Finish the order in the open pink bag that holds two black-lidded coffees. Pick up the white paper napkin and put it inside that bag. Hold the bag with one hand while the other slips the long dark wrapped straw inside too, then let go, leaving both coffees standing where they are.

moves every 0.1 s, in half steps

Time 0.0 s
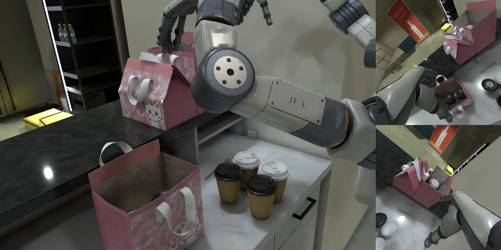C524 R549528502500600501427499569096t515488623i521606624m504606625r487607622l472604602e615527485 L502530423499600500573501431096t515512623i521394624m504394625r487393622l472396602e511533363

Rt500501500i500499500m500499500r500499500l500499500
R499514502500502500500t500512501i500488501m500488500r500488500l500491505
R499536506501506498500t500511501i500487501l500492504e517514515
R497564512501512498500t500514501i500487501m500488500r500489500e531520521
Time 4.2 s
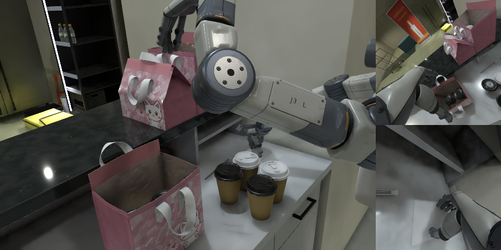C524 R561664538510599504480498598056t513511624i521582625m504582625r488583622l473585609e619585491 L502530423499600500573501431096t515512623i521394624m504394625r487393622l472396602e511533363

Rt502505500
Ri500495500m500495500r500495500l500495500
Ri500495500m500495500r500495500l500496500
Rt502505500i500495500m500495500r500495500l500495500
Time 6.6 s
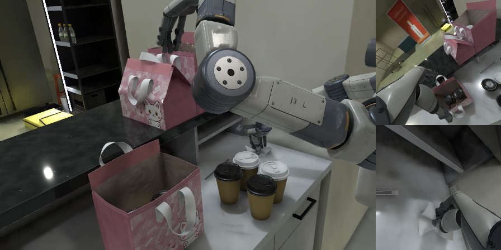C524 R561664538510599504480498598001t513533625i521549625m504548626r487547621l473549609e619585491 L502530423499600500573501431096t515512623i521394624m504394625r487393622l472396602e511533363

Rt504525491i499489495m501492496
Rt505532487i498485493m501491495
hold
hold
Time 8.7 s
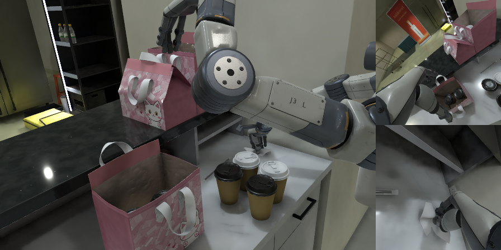C524 R562664538510599504480498598000t514537624i520549625m502547626r487547621l473549609e620585491 L502530423499600500573501431096t515512623i521394624m504394625r487393622l472396602e511533363

R492464490500498500500t504525489i499486494m503492496
R483448482502496501500t503517494i499490496m502495497
R474438470504494500500t503514496i500492497
R464434459504492500500
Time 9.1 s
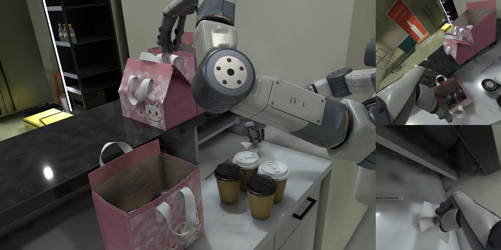C524 R557652533509599507476495597000t514536625i521550626m503548626r487547621l473549609e622580493 L502530423499600500573501431096t515512623i521394624m504394625r487393622l472396602e511533363

R458434454504490500500t503517494i500490496
R458436454506490501500t503520492i499488495m501494497
R464448462504492500500t503522491i498487495m502493497
R476464474503494499500t503525489i497486493m502493496
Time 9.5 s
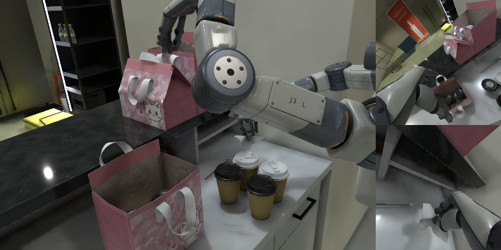C524 R549639524508599511470491595000t515536625i522549625m504547626r487547621l473549609e620575494 L502530423499600500573501431096t515512623i521394624m504394625r487393622l472396602e511533363

R489482487t502523490i497486494
Rt501516495i497492497m500496498
Rt501515495i495494498
R499500502t502515495
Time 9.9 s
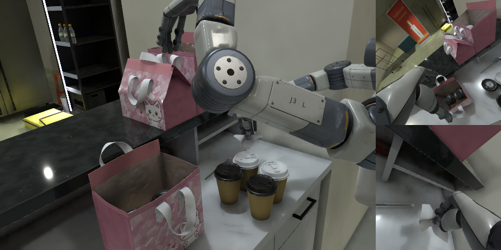C524 R548638523508599512469491595000t514536625i521549625m504547626r487547621l473549609e619574494 L502530423499600500573501431096t515512623i521394624m504394625r487393622l472396602e511533363

Ri499492497
hold
hold
hold
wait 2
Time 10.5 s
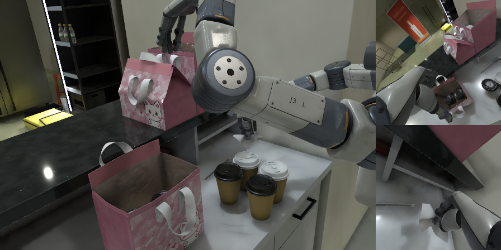C524 R548638523508599512469491595000t514536625i521549625m504547626r487547621l473549609e619574494 L502530423499600500573501431096t515512623i521394624m504394625r487393622l472396602e511533363

R487488483501494503500
R472474465502486504500
R456460445502478504500
R445450432501474505500
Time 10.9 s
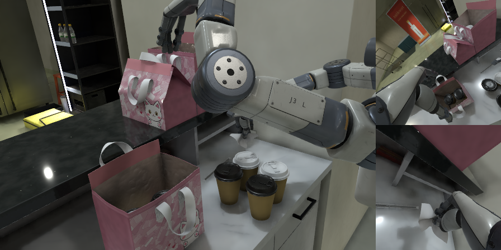C524 R543633517504599514461489591000t514536625i521549625m504547626r487547621l473549609e617572494 L502530423499600500573501431096t515512623i521394624m504394625r487393622l472396602e511533363

R441444424502470508500
R442446425503470507500
R442446425503470507500
R442448425502470508500
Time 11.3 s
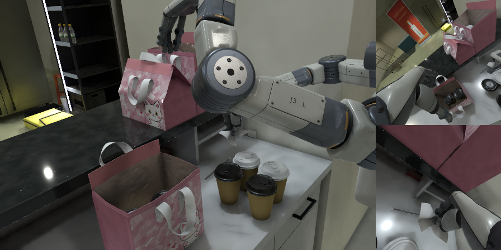C524 R530621500496599516442484580000t514536625i521549625m504547626r487547621l473549609e612568493 L502530423499600500573501431096t515512623i521394624m504394625r487393622l472396602e511533363

R441450427502470508500
R440448426504466509500
R443452428504466509500
R441452424502464508500
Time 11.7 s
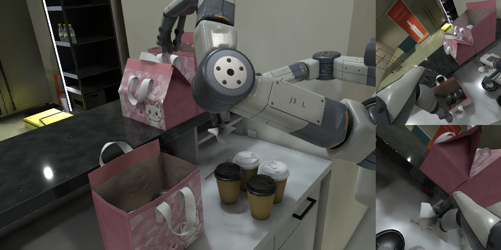C524 R517610484485598516426478564000t514536625i521550625m504547626r487547621l473549609e605563490 L502530423499600500573501431096t515512623i521394624m504394625r487393622l472396602e511533363

R441454427502466508500
R441456427503466511500
R439462423501466510500
R441468424502466508500t502516494i499490496
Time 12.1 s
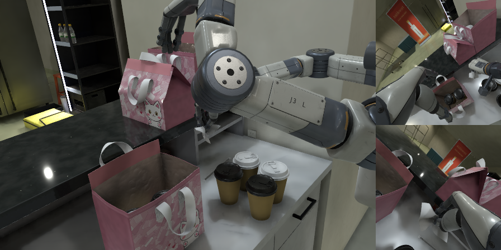C524 R504600468475596513414472543000t514536625i521550625m504547626r487547621l473549609e597560485 L502530423499600500573501431096t515512623i521394624m504394625r487393622l472396602e511533363

R437472422502468508500t502515495i499491497
R436478420502472508500t502518494i499490496m500495497
R436486420500474507500t502516494
R434492416500474507500t503519493i499489496
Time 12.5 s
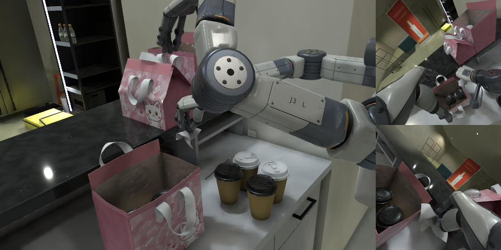C524 R490595451468594508408467522000t514536625i520549625m503546625r487547621l473549609e587559476 L502530423499600500573501431096t515512623i521394624m504394625r487393622l472396602e511533363

R432496415501476505500t503522492i499488495m501495497
R435500419501478505500t504525490i499486494m502494497
R445514429500482504500t504527489i500484493m502493496
R456532445499486502500t504529487i499483492m501492496
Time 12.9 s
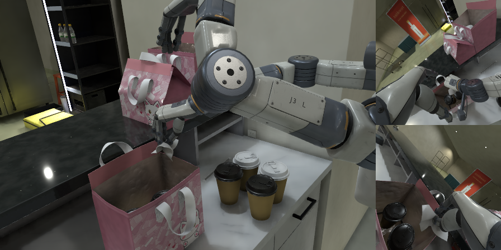C524 R476596433464593502407464507000t515537624i522550625m505547626r487547621l473549609e577560462 L502530423499600500573501431096t515512623i521394624m504394625r487393622l472396602e511533363

R470552468500492496500
R484566483500496493500
R491562492499500495500
R495544497500500496500t504526489i499484493m502493496
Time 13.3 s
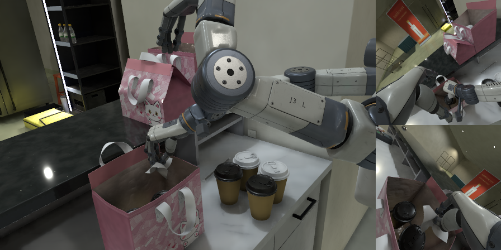C524 R471608428468595500405468503000t514537624i520550626m503546625r487547621l473549609e573566453 L502530423499600500573501431096t515512623i521394624m504394625r487393622l472396602e511533363

R498524499t502517494i500488496m502496498
Rt502514495i499490496m502497498
hold
hold
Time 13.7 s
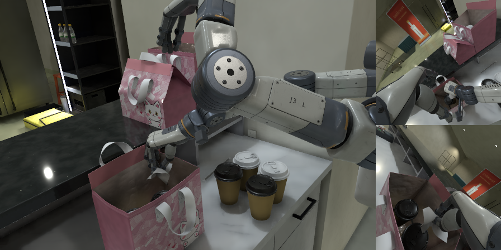C524 R471611427469595501405469503000t515536625i521549625m504547625r487547621l473549609e572567451 L502530423499600500573501431096t515512623i521394624m504394625r487393622l472396602e511533363

hold
Rt502515495m500496498
hold
hold
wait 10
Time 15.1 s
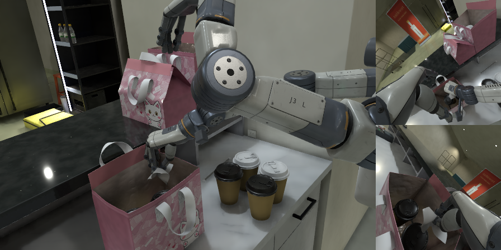C524 R471611427469595501405469503000t514536625i521549625m503546625r487547621l473549609e572567452 L502530423499600500573501431096t515512623i521394624m504394625r487393622l472396602e511533363

hold
hold
hold
hold
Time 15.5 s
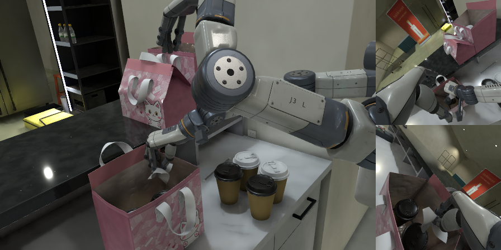C524 R471611427469595501405469503000t514536625i521549625m503546625r487547621l473549609e572567452 L502530423499600500573501431096t515512623i521394624m504394625r487393622l472396602e511533363

hold
hold
hold
hold
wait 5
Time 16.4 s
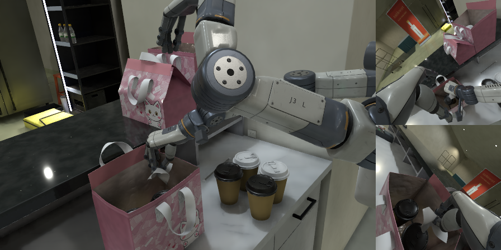C524 R471611427469595501405469503000t514536625i521549625m503546625r487547621l473549609e572567452 L502530423499600500573501431096t515512623i521394624m504394625r487393622l472396602e511533363

hold
hold
hold
hold
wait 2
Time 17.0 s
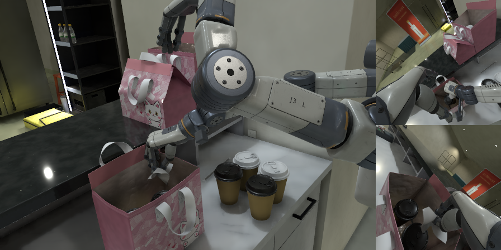C524 R471611427469595501405469503000t514536625i521549625m503546625r487547621l473549609e572567452 L502530423499600500573501431096t515512623i521394624m504394625r487393622l472396602e511533363

hold
hold
R500502500
R500510500e500512500 L500508500e500508500
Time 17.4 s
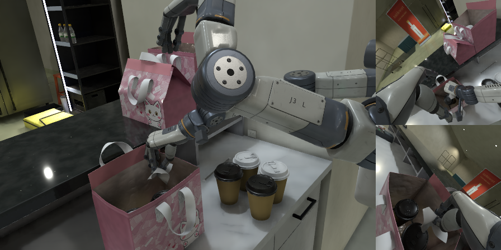C524 R471611428469595501405469503000t514536625i521549625m503546625r487547621l473549609e572567452 L502530423499600500573501431096t515512623i521394624m504394625r487393622l472396602e511533363

R500524500e500528500 L500524500e500524500
R500540500e500540500 L500540500e498540499
R499548502e501544498 L500550500e498546496
R499550502e501546498 L500550500e498546496
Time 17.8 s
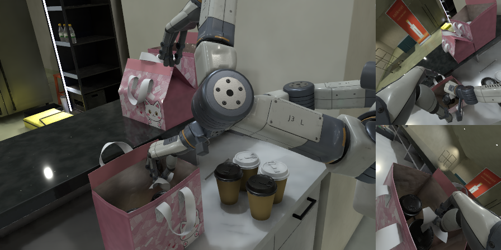C524 R471620428469595501405469503000t514536625i521549625m503546625r487547621l473549609e572575451 L502539423499600500573501431096t515512623i521394624m504394625r487393622l472396602e511541362

R500544500e500544500 L500544500e498544499
R500538500e500538500 L500538500e502538501
R500526500e501532503 L500526500e504530505
hold
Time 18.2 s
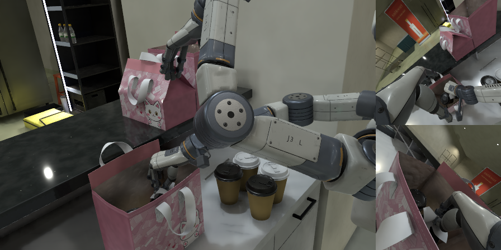C524 R471628428469595501405469503000t514536625i521549625m503546625r487547621l473549609e572583451 L502546423499600500573501431096t515512623i521394624m504394625r487393622l472396602e511549363

hold
hold
hold
hold
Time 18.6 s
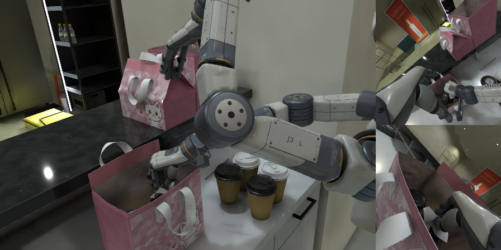C524 R471627428469595501405469503000t514536625i521549625m503546625r487547621l473549609e572584452 L502546423499600500573501431096t515512623i521394624m504394625r487393622l472396602e511549363

hold
hold
hold
hold
